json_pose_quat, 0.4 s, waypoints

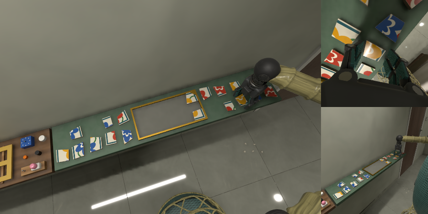R 553 -461 31, 0 0 -100, -99 -14 0, 65. Base. Camera 320 42 856, 39 -13 -91, -39 -92 -4
{"arm": {"position": [0.553, -0.461, 0.031], "rotation": [0.000, 0.755, -0.656, -0.002], "gripper": 0.065}, "base": [0.000, 0.000, 0.000]}

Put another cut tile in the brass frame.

{"arm": {"position": [0.553, -0.461, 0.021], "rotation": [-0.003, 0.759, -0.651, -0.003]}}
